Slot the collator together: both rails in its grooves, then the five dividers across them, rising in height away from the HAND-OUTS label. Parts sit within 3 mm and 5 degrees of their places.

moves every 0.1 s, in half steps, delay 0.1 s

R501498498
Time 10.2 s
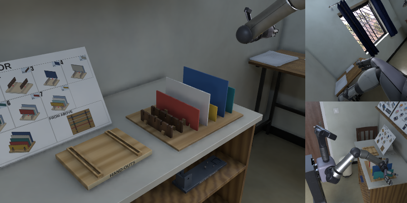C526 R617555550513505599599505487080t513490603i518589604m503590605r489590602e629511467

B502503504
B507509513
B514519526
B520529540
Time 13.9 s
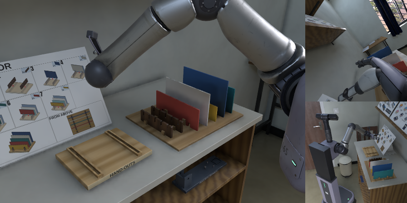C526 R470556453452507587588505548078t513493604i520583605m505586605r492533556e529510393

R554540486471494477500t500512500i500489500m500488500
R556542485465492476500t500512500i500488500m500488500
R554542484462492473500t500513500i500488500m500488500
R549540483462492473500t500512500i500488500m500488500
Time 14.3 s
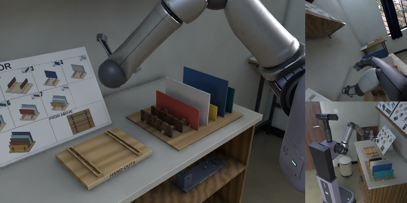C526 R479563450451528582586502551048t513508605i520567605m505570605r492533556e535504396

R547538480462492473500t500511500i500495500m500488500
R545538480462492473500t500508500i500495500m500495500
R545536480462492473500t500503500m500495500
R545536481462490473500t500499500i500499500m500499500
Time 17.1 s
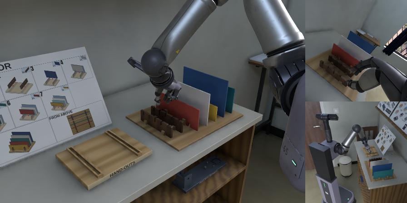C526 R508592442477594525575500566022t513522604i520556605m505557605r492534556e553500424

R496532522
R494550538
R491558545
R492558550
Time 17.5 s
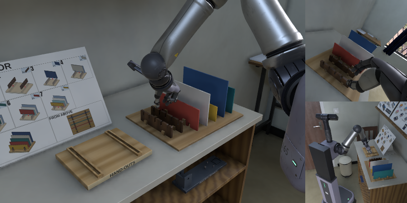C526 R508596445477594525575500566022t513522604i520556605m505557605r492534556e550502426

R493554546
R494548538500502500500
R496544530
R496536520
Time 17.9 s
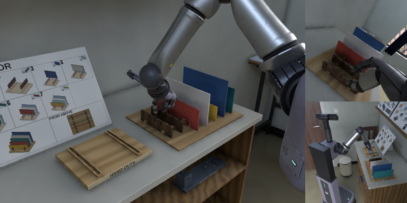C526 R506607454478594525576500566022t513522604i520556605m505557605r492534556e544509430

R499528510
R499516502
hold
R501500498
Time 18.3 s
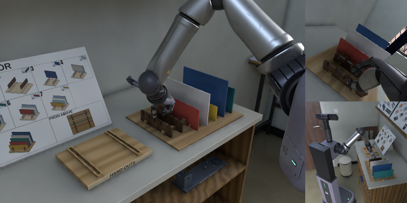C526 R505612456478594526576500565022t513522604i520556605m505557605r492534556e542511431

hold
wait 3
R502514501t500505500i500496500m500496500
R501528502
R501536502i500495500m500496500
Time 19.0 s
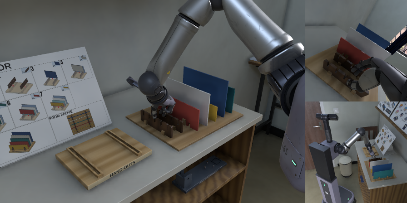C526 R506613457478594526576500565018t513524604i520555605m505555605r492534556e541513431

R500532500t500504500i500495500m500495500
R501522498502500501500t500504500i500495500
R501516498i500495500m500495500
Rt500504500i500495500m500495500
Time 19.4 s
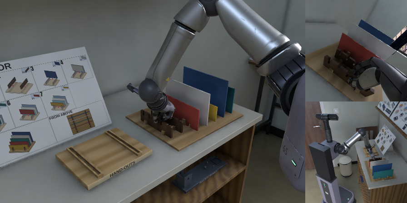C526 R505618457478594526576500565009t513528604i520550605m505550605r492534556e538515431

Rt500501500i500495500m500495500
Ri500499500m500499500
Rt501509497i499496498m500498498r500500499
Rt502517494i498494497m500495497r500500497
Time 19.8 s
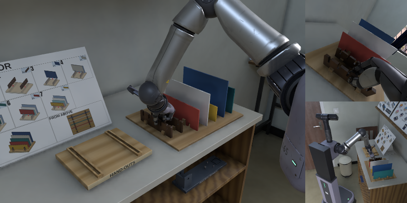C526 R505619457477594526576500565006t513528605i520546606m505547606r492534556e537516431

Rt502521491i498491495m499492495
Rt502519492
Ri498489496m499491496r500500498
Rm500491496r500500498
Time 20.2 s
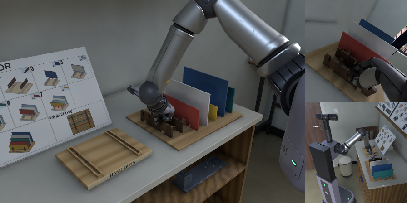C526 R505619457478594526576500565003t513532604i520547605m505547605r492534553e537516431

Rr500500498
R501486496
R499464496r500500498
R489446487
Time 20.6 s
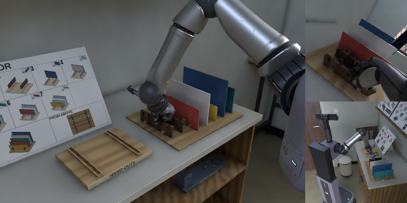C526 R505618457478594526576500565003t513531604i520546606m506547605r492534551e538515431

R471438469
R448442448500498500500r500501498e495480467
R428450432498498501500e480490461
R417458420496498501500
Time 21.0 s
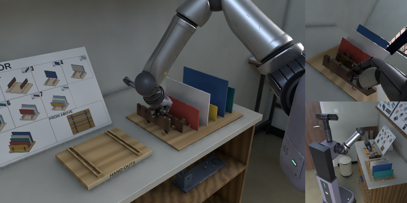C526 R502610453477594526576500565003t513531604i520546606m506547605r492534549e540511429

R410464412493498502500
R409468410493496504500r500501499
R408470407493496504500
R408472405493496504500
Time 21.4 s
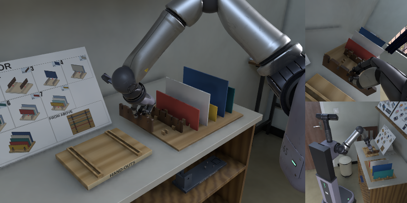C526 R485603437476594522575503567003t513531604i520546606m506547605r492536548e533513419

R409474404491498504500
R410478406490498506500
R415484410492498506500
R421490418493496504500
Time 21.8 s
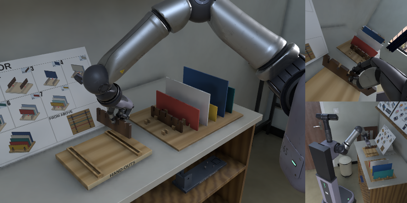C526 R470599422474595517574508567002t513531604i520546606m506547605r492536547e525518411

R429498426
R441506438495498503500
R454516450
R469524464
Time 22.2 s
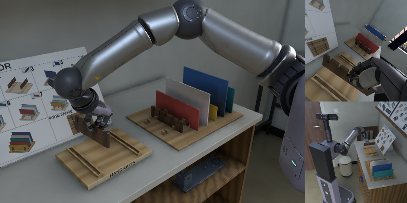C526 R458599409472595514573511568002t513531604i520546606m506547605r492536547e519527403

R483526479
R494522490
hold
R502504499
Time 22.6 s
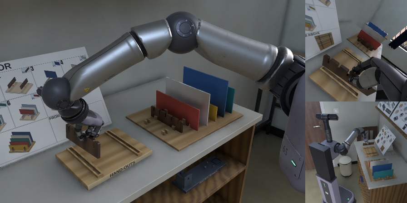C526 R454603406472595514573512568002t513531604i520546606m506547605r492536547e517531400

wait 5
R502496499
hold
hold
hold
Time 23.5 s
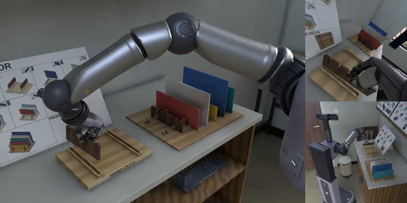C526 R455603406472595514572512568002t513531604i520546606m506547605r492535548e517531400

Rr500498501
hold
hold
Rr500498501
R502498499r500498501
Rr500498501
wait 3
R501506502500504500500
R499516504502506501500
R499528504502506501500
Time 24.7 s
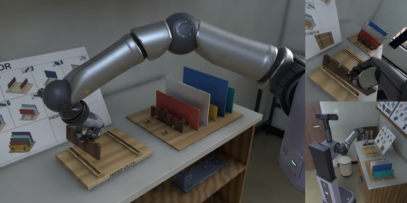C526 R454604406472595514573512567002t513531604i520546606m506547605r492532549e516532400

R500536500
R501538498
R502536499
R502528499
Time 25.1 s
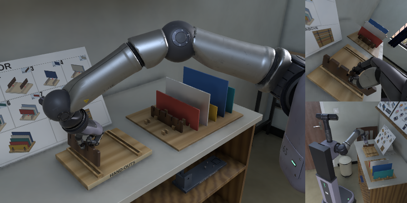C526 R454611407472595515574512566002t513531604i520546606m506547605r492532549e515536400

R502520499
R506512502
R507506504
R505502505502500501500
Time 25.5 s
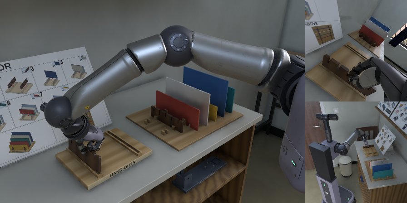C526 R454614407472595515574512566002t513531604i520546606m506547605r492532549e514538400

R499502504504500499500
R495502503507500496500
R496504501510500494500
R497506497512500495500
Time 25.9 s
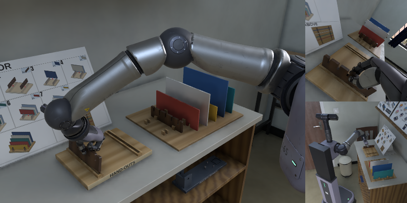C526 R454614408473595517575509566002t513531604i520546606m506547605r492532549e514539399

R497510495515500498500
R498514493516500494500
R496514491517498490500
R498510493513500491500
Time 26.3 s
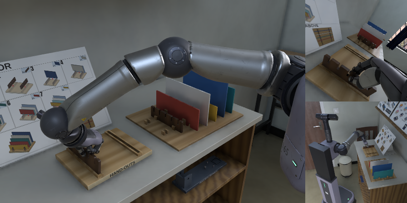C526 R454616407476594525575502566002t513531604i520546606m506547605r492532549e513543395

R499506496
hold
hold
hold
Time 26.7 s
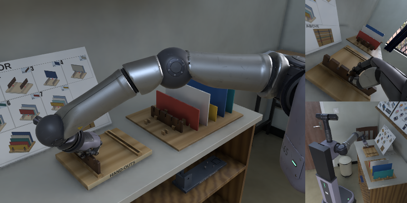C526 R454617406478593529575496566002t513531604i520546606m506547605r492532549e512548392

R502498499t501509497i499495498m500496498
R503494497t499500500i500499500m500499500
Rt500499500i500502500m500502500
R503490497t500498500i500503500m500503500
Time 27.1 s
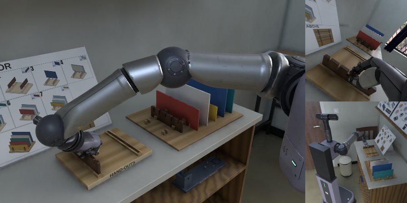C526 R454616406478593529575496566005t513529604i521547606m506547605r492532549e512547392

R503472497t500497500i500504500m500504500
R504452501t500492500i500509500m500508500r500500502
R520438516t500494500r500501504e515430515
R541438532e522410531
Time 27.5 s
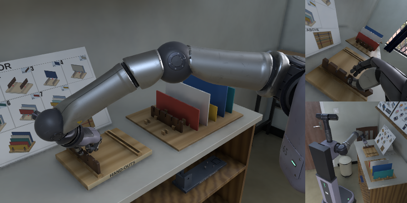C526 R454610407478593529575497567018t513523604i521555606m506555605r492532551e513542393

R566448554m499502500r500501503e534394549
R585462568r500501503
R597476577
R601486583i499499499
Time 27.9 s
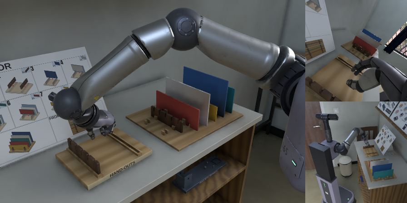C526 R464604415478593529575497567022t513522604i521557606m505556605r492533555e517528400

R603494585498500499500
R602500587
R602504587498502499500
R600508588498502499500
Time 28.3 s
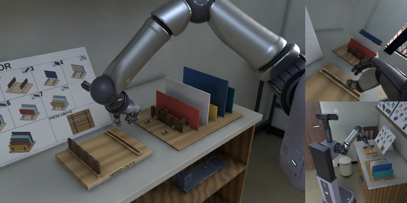C526 R483603432478593528574498567021t513522604i520556605m505557605r492533556e529514415

R597512590496502499500
R595514589
R592516586498502501500e557480549
R585516580
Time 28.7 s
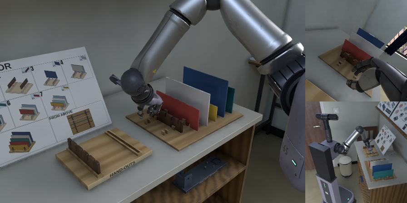C526 R499605448478594527575499566021t513522604i520556605m505557605r492533556e539509425

R577516572
R567516563498502499500
R556516553
R544516544
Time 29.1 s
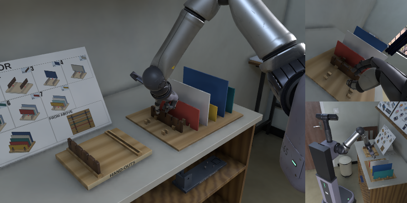C526 R510609460477594526576500565021t513522604i520556605m505557605r492533556e546508431

R533516532
R523514521
R515510513
R507504504
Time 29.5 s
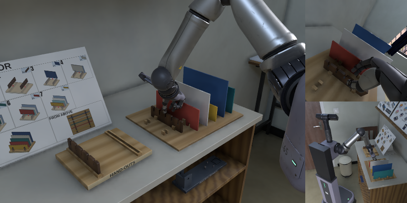C526 R515611464478594526576500565021t513522604i520556605m505557605r492533556e548509434

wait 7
R499500498
hold
hold
hold
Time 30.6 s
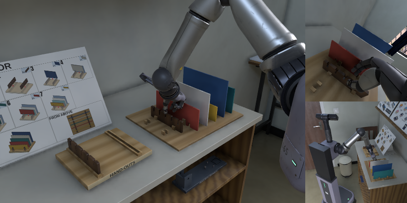C526 R515612465478594526576500565021t513522604i520556605m505557605r492533556e548509434

R500514500t500503500i500497500m500496500
R500530500t500504500m500495500
R500538500m500495500
R500534500t500504500i500497500m500495500
